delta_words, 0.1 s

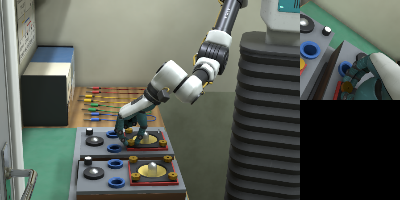R -33 564 1227, 0 100 -1, -100 0 2, 15, tips 14 31 124, 24 62 125, 5 60 125, -10 41 57, -22 40 52. Base. Camera 697, 1 34 94, 100 -4 0

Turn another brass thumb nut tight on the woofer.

R left 2 tipaway 1 ccw 3 open 2t501498500i500502500m500502500r500500501l501500501
